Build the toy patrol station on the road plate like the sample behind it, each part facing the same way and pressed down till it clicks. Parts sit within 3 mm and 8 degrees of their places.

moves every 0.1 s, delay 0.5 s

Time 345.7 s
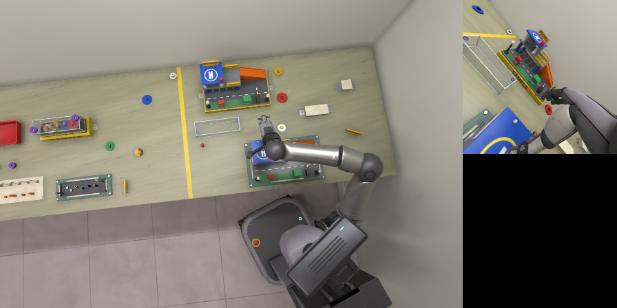C581 R526790318500600499488501599080t517484599i517599598m503600599r490600596e604742279

hold
hold
hold
R499501500
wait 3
R500499499
hold
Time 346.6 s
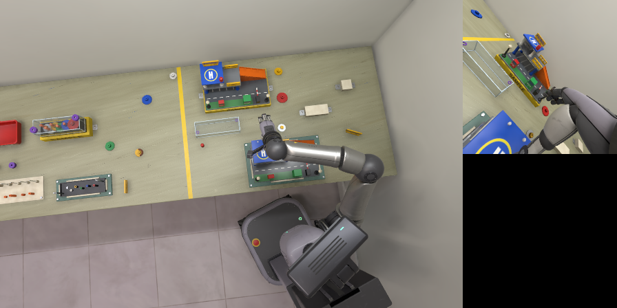C581 R526788318500600500488500599080t513480598i517599598m503600599r490600596e604742278

Ri501498501m500499500r500499500
Rt500503502i501495503m501497502r499481504
Rt500507504i502492505m501493504r500448493
Rt501509504i502492505m502491505r501438470
Rt500507503m501493504r502456459
Rr502482466
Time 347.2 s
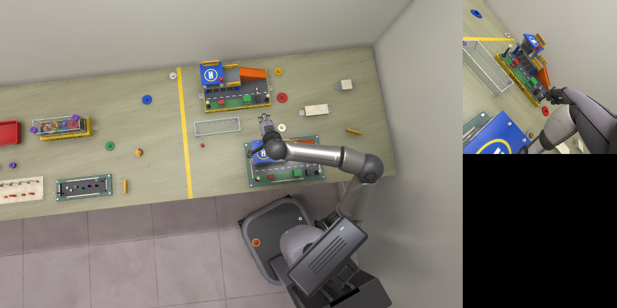C581 R526788318500600500488500599080t513480598i518599598m503600599r490600596e604742278

hold
Rr501500494
R497500499500499500500t500509501i500496501m500495500r500500497
R488498498500496500500t500517501i500488501m500487500
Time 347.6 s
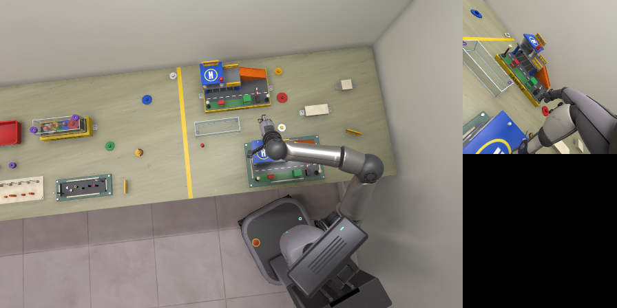C581 R526788318500600500488500599080t513487602i520592603m505592604r490542581e604742278

R474497497500491500500t500516501i500486501m500487500
R458502496501485500500t500514500i500488500m500487500
R445508495501480500500t500513500i500489500m500488500e463510508
R437514494500477500500t500511500i500488500m500488500e457516510
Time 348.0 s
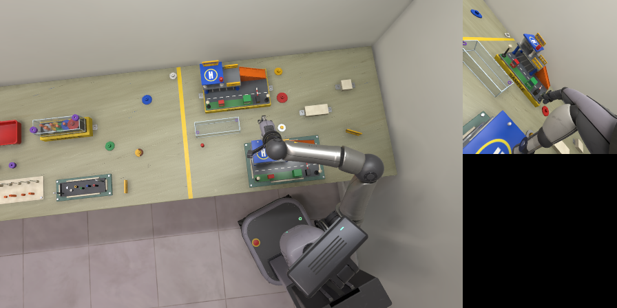C581 R526788318500600500488500599080t512490603i520590604m505590605r492534557e604742278

R435517494500476500500t500506500i500489500m500488500e454520510
R434518494500476501500t500504500i500495500m500495500e453522507
R435519494500476501500t500499500e451526505
R436521494500477501500t501500500i500499500e450530502
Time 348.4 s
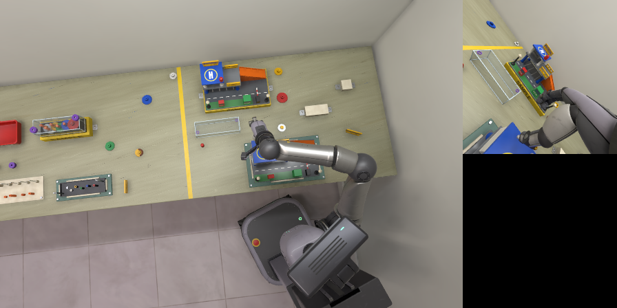C581 R516788317500600500475500597054t513508604i520574605m505575605r492534555e598742279

R438525495501477501500t500501500i500498500m500498500e450535500
R443532495501479501500t500501500i500499500m500499500
R451539495500482501500i500499500r500500499
R466541497500488501500t500501500i500499500r500501500
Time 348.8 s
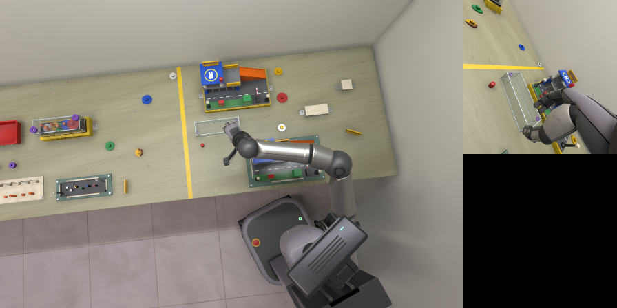C581 R493794315501600499448501586034t513516604i520563605m505563605r492534555e582748282

R481537498500493501500
R492528499i500499500r500500501
R498518499501499500500m500499500
R500509499
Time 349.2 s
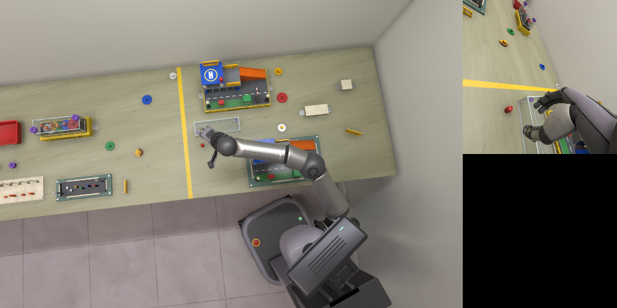C581 R471804314501600500427501568033t513517604i520562605m505562605r492534555e564760283

hold
hold
hold
hold
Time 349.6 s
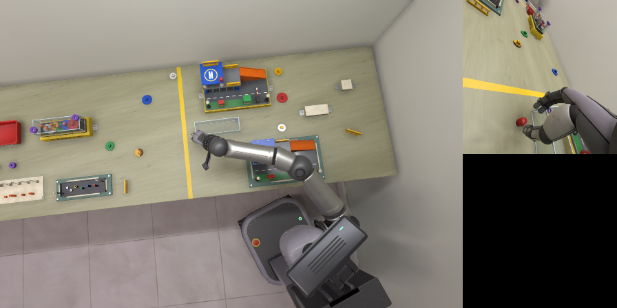C581 R464816314500600499421500562032t513517604i520561605m505562605r492534555e556770282

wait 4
R501506499
R501514500t500504500i500495500m500496500
R501519500
R501518500t500504500i500494500m500495500e501509505
R500512499500500501500t500504500i500494500m500495500
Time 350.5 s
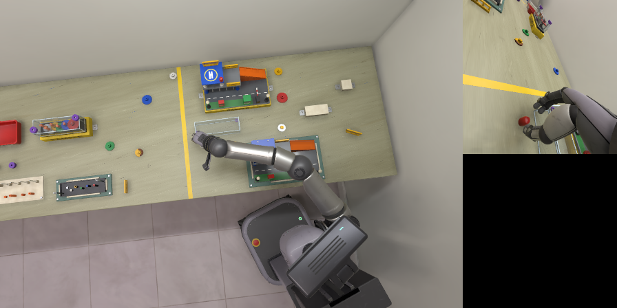C581 R464818314500600500421500562031t513517604i520561605m505561605r492534556e556770282

Rt500504500i500494500m500495500
R500501499t500504500i500494500m500495500
Rt500504500i500494500m500495500
Rt500504500i500494500m500495500
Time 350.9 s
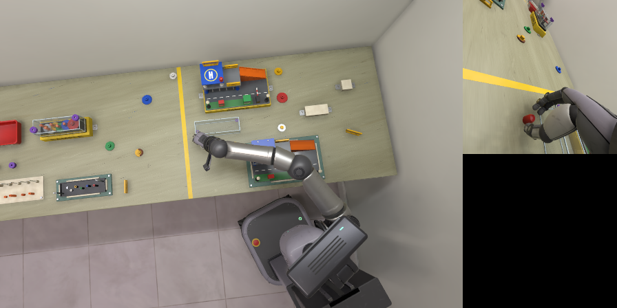C581 R464823314500600500421500562024t513520604i520556605m505558605r492534556e556772283

Rt500502500i500493500m500495500
Rt500499500i500499499m500495500
Rt500505498i499497498m500499499
Rt501511497i498496498m500499498r500500498
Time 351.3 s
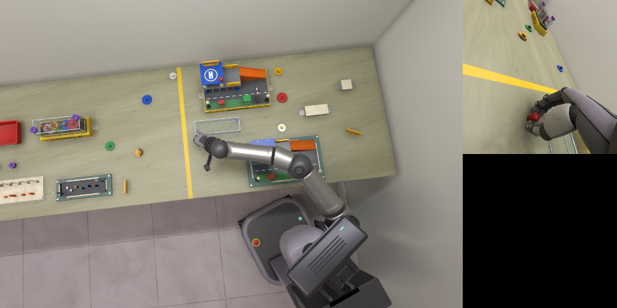C581 R464825314500600500421500562014t513524604i520550606m505552605r492534556e557773284

Rt501514496m500498498
Rt501509498r500500497
Ri499494498
Rr500500498
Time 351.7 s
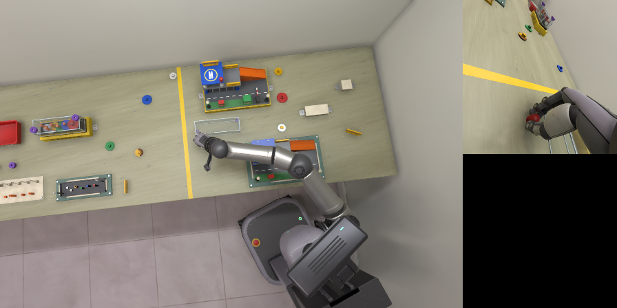C581 R464825314500600500421500562011t513524605i521546606m505548606r492534556e557773284

R501497499r500500498
R503487499
R507475498500499500500i499495498r500500498
R519463494500497500500
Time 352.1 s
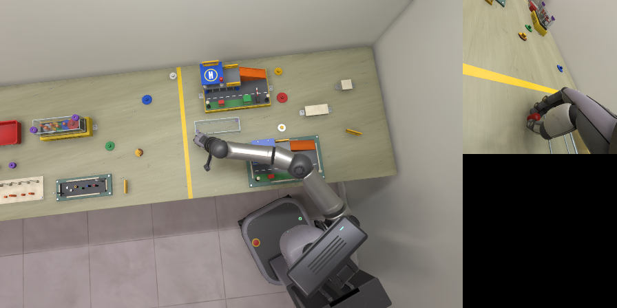C581 R464825314500600500421500562009t513527604i520547606m505549605r492534553e557773284

R532456491500495500500r500500498
R544455488500493500500e549467512
R550457487500492500500t501509497m500496498r500501498e555472512
R554461486500492500500t501510497m500495498e559477510
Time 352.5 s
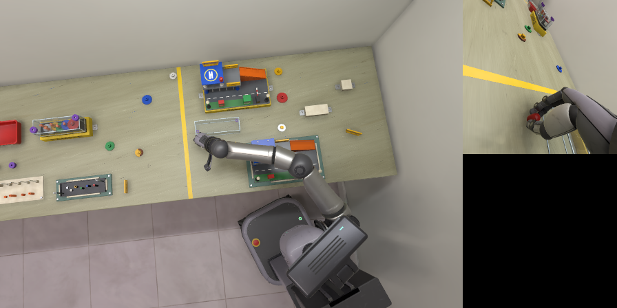C581 R465823314500600500421500562009t513526604i520546606m505549605r492534551e557773284

R556463485499492500500t501511497i498495498e560481507
R557465485499491499500r500501499e560486504
R557466484499491499500e558491502
R557467485500491499500m500494497r500501499e557496499
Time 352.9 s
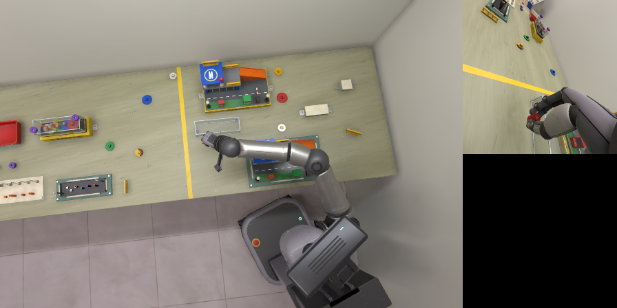C581 R476808311499600500417499556008t513526604i520545605m505549605r492534549e568762287

R557467485500491500500
R558469485500491500500
R559472484499491499500
R560480484499490499500
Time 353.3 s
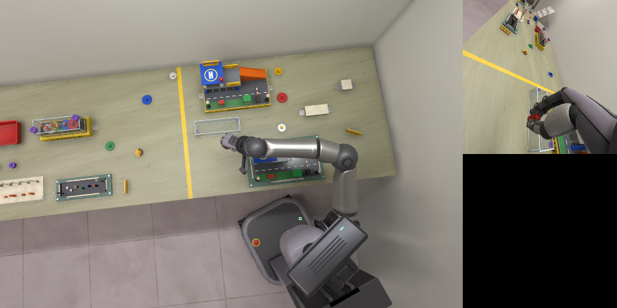C581 R499794305499600500411499546008t513527604i520546605m505549605r492536547e595754289

R558491485500490499500
R545508488500493500500
R528521492500495499500e528522499
R512524496
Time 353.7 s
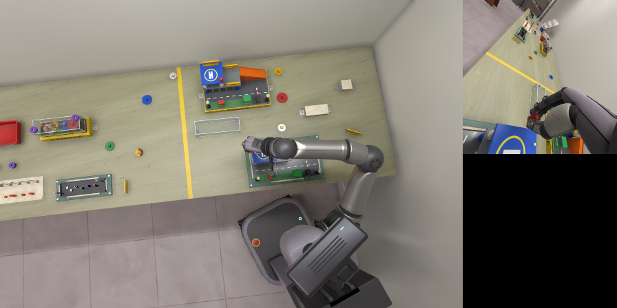C581 R517784300498600500407499538008t513527604i520546605m505549605r492536547e610754288

R503520499t501508498i500497499m500496499
R500512499
R500507499
Rm499495498
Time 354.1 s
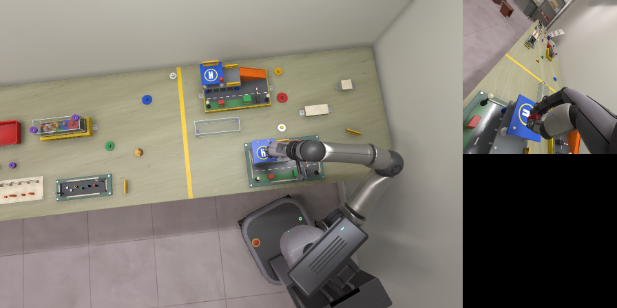C581 R537784295499600500404499528008t513527604i520546605m505549605r492536547e631761284

R499502500
hold
hold
hold
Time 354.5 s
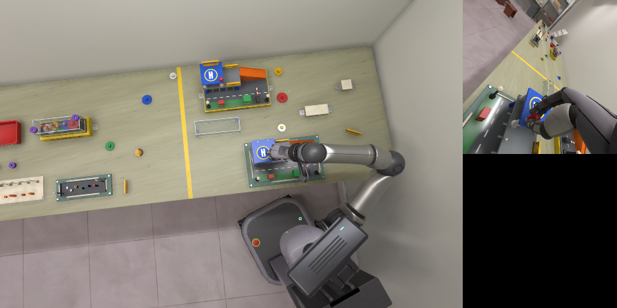C581 R538789294500600500404500527008t513527604i521546606m506550605r492536547e633764285

hold
hold
hold
hold
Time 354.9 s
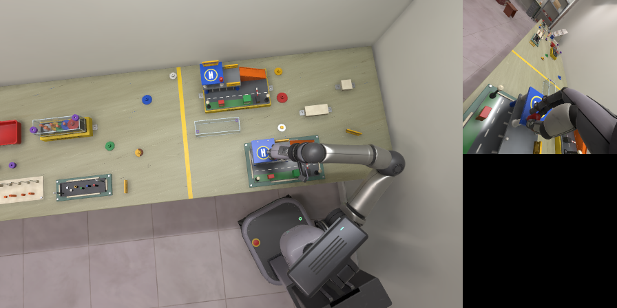C581 R538790295500600500404500527008t513527604i521546606m505549605r492536547e633764285

R498499499
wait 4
R500503499501500503500
R500506498501500505500
R500507498501500505500
R499507498
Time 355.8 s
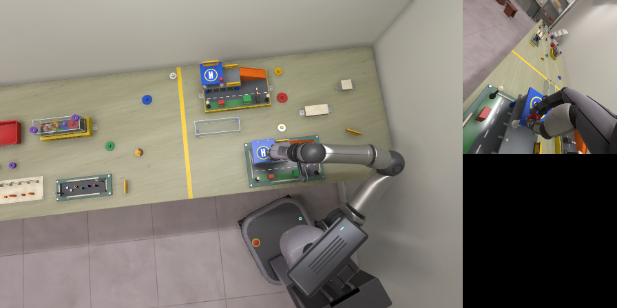C581 R537790295500600500404500527008t513527604i521546606m505549605r492536547e632764285

R499505499
R499504499
hold
hold
R499503500t501512496i498495498m500493496r500500501
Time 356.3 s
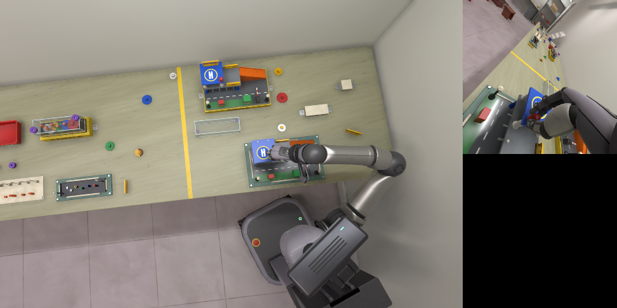C581 R538791294495600501404495527008t513527604i521546606m505549605r492536547e635766285

R499504500t502520492i497490496m500489494
R499506500t503528487i496486494m500486492
R500509500
R500511500t503528487m498485492r500500499
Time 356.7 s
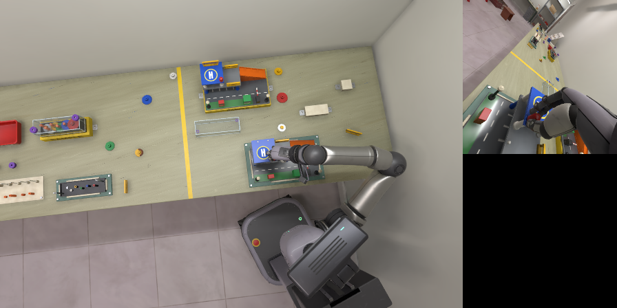C581 R537793294494600501404494527008t513527604i521546605m505549605r492536547e635766285

R500513501
R500514501
R500514501i498485492m496487494
R500514501
hold
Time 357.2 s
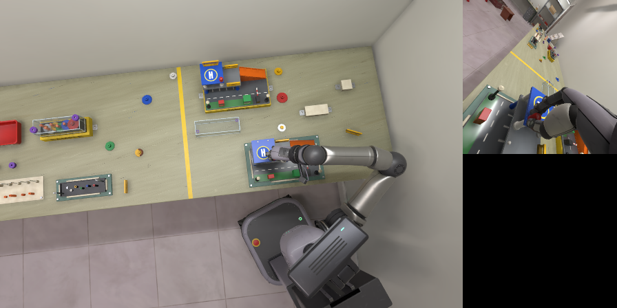C581 R537793294494600501404493527007t514528604i519545605m508549604r492536548e635767285

hold
R500508502
R500504501
R500502500
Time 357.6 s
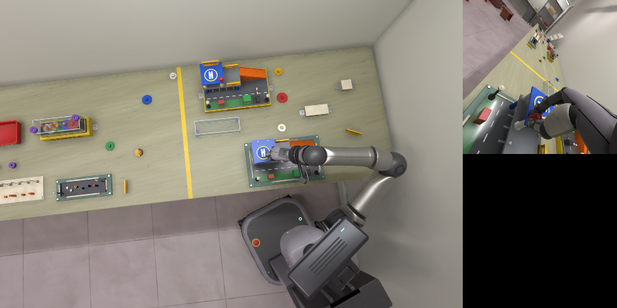C581 R537794294493600502404493527006t514528604i518544605m507549604r492536547e636767285

R500500500t502522491i499488495m498490496
Rt501508498i500496499m499496499
Rt500499500i500501500m501500500
R500501500t501498500i501501500m501502500
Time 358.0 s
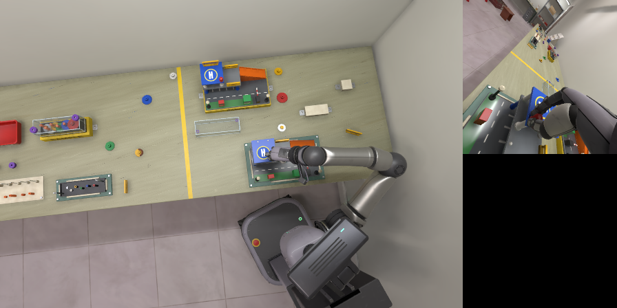C581 R537794294494600501404493526006t513528604i517544604m506549604r492536547e635767285

Rt500497499i500503499m501503499
Rt500496499i499504499m500504499
Rt500494500i500511500m500508500r500499504
Ri502513501r500498505
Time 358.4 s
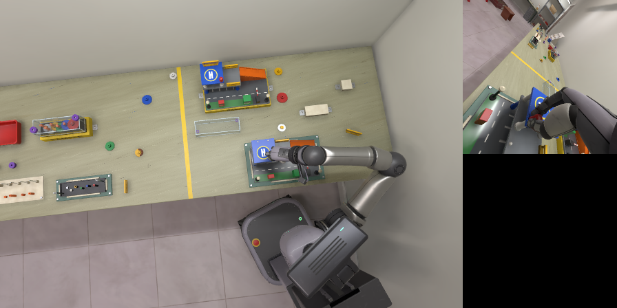C581 R537793294494600501404494527008t513527604i517546605m506550605r492536547e635766284

Rt500497501i503510501m499503501r500498506
Ri502503501r500499505
R499498499i501499500
R498489501r500500502
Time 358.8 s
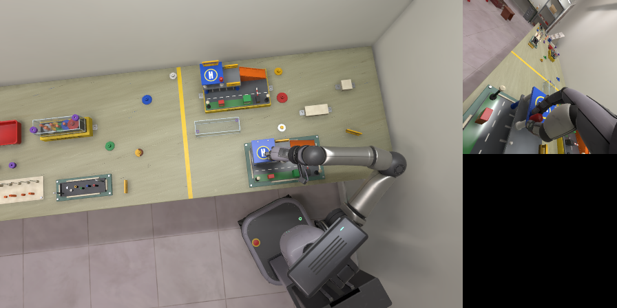C581 R537794294494600501404494527015t513524603i517549604m506554604r492536547e635766284

R495480505
R487478517500500498500r500500501
R478483529499501496500t499500500e470488511
R475492533499501496500
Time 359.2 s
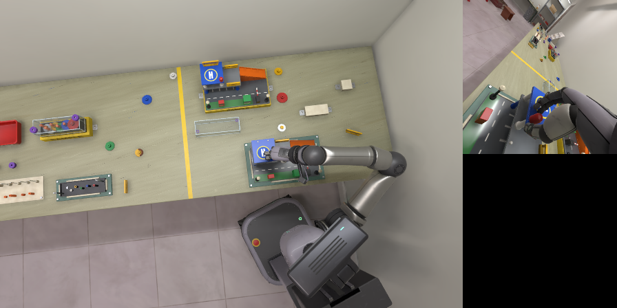C581 R537794294494600501404494527026t513520604i519559606m505558605r492534554e635766284

R478498529499500497500
R487501517500500498500
R494501507
hold
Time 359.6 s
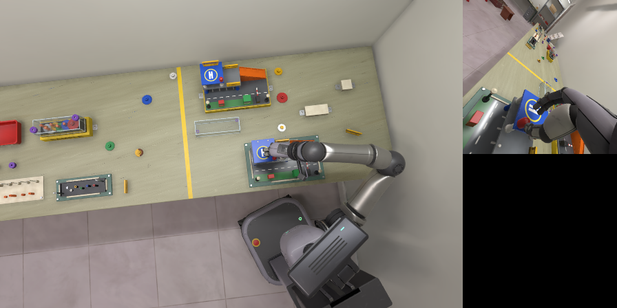C581 R535787298496600501404495527026t513520604i520559605m505558605r492534555e633764285

hold
hold
B501502501
B503508504
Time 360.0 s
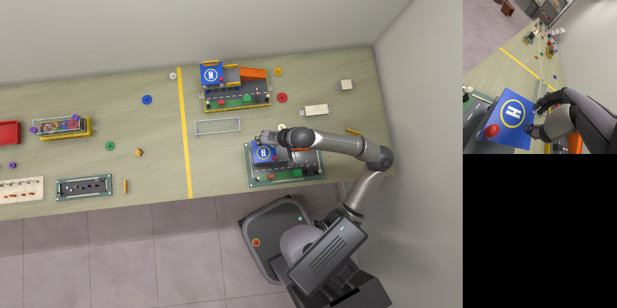C581 R528787307500600499404500527026t512520604i520559605m505558605r492534555e622761289

B507517508
B510527512
B513535516
B515542520
B517549523
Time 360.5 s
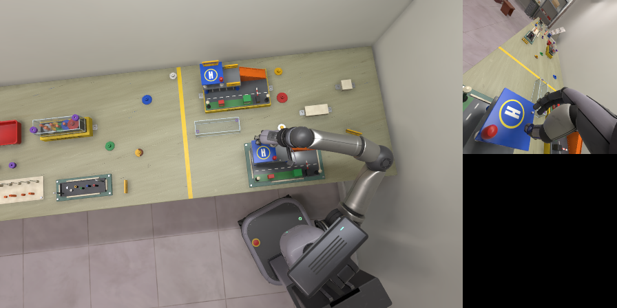C581 R528787307499600500404500527026t512520604i520559605m505558605r492534555e622761289

B519554526
B521558528
B522561529
B523564530
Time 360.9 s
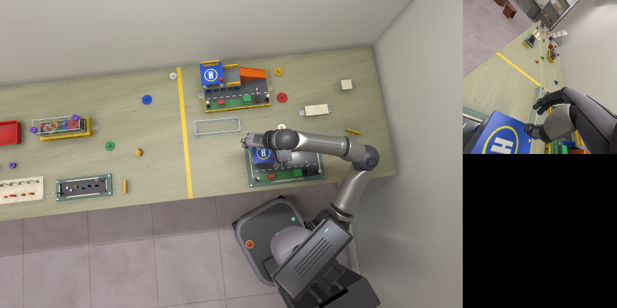C581 R513787304499600500403500524026t512520604i520559605m505558605r492534555e607761289

B523564530
B522563530
B521561529
B520557527
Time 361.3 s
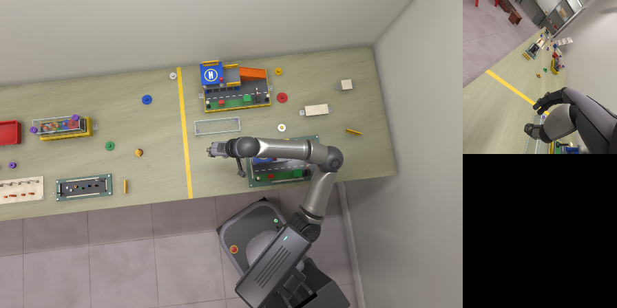C581 R480787295500600500401500516026t512520604i520559605m505558605r492534555e575761288

B519552525
B517546522
B515540519
B512532515
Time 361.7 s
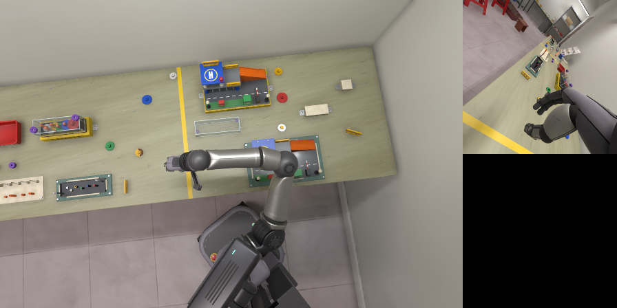C581 R437787280500600499400500506026t512520604i520559605m505558605r492534555e528761282

B509524511
B505515507
B502507503
hold
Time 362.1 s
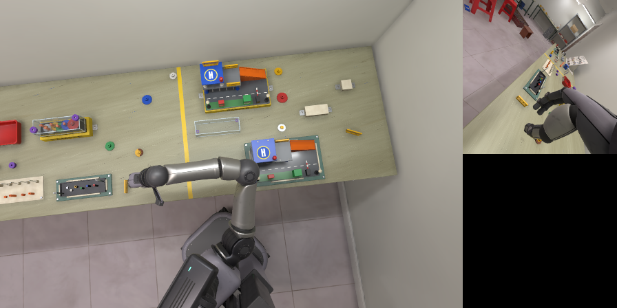C581 R410787268500600500400500499026t512520604i520559605m505558605r492534555e506761277

hold
hold
hold
R494510502t500502500i500499500m500499500
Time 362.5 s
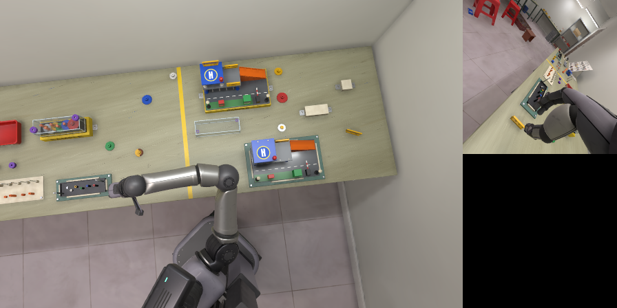C581 R396787260500600500400500496026t512520604i520559605m505558605r492534555e491761273

R489521506t501508498i500497499m500497499r500500499
R482535511t500501500i500499500m500499500r500500501
R477545514500499500500t501510498i500496499m500496499r500500499
R475550515t500497501i500500501m500501501r500500501
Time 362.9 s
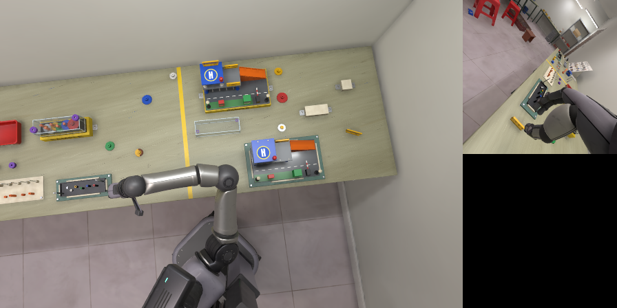C581 R396787260500600499400500495026t512520604i520559605m505558605r492534555e491761273

R477551515501499500500e480519507
R482544512501499500500i500502501e484518506
R488536507e488515505
R494524503
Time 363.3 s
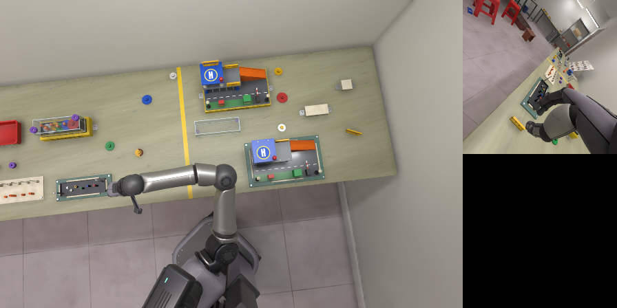C581 R393793263500600499400500495020t513524604i520557605m505556604r492534555e489763274

R497516500r500500499
R499508499
hold
hold
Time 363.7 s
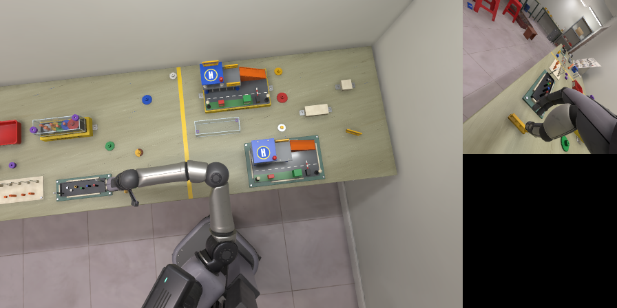C581 R385811268500600500400500494022t513522604i520557606m505557605r492534556e482769276

hold
hold
hold
hold
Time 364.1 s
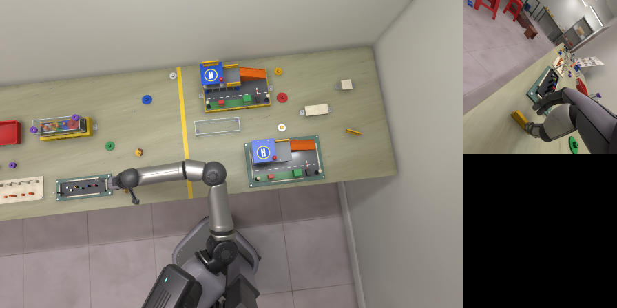C581 R383818269500600500400500494023t513521605i520557606m505557605r492534555e480771277

R501499499
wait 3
R500505499
R500510500t500505500i500495500m500495500
R500514500i500494500
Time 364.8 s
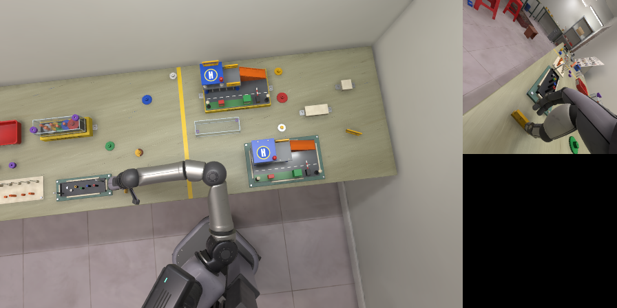C581 R383818269500600500400500494023t513521605i520557606m505557605r492534555e480771277

R500513499t500505500i500494500m500495500
R500509499t500505500i500494500m500494500
Rt500505500i500494500m500495500
Rt500505500i500493500m500494500
Rt500505500i500493500m500494500
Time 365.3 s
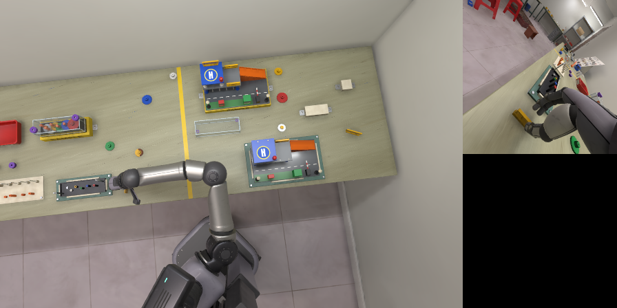C581 R383821270500600500400500494019t513523605i520555606m505555606r492534555e480772277

Rm500494500
Rt500504498i499496498m500498498
Rt501511496i499495498m499497497r500500498
Rt502518493i498494497m499495496
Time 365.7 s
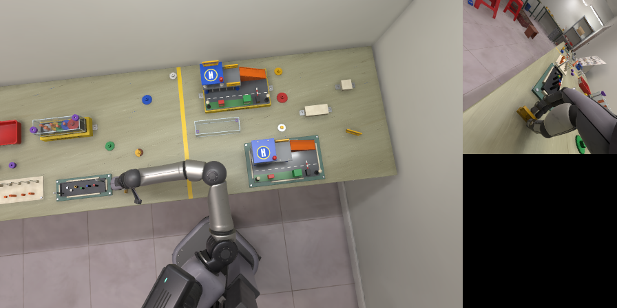C581 R383824270500600500400500494008t513528605i520549606m505549606r492534555e480773277

Rt503519493i499495498r500500497
Rt503520493i499494498m500492497
Rr500500498
R500497499t504518493r500500498
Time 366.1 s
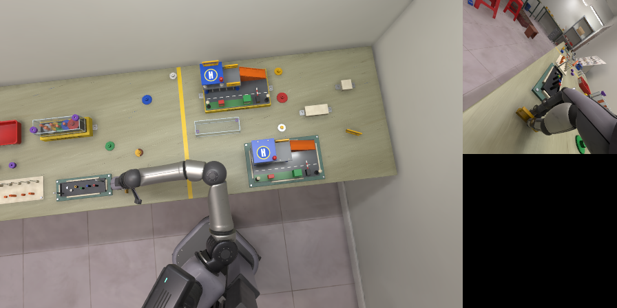C581 R383824270500600500400500494003t512529605i520543606m506545606r492534555e480773277

R502489500501501500500
R506479502501503500500i497493497m498491495r500500498
R516468506500509500500
R527461510500516500500r500501498e529487496
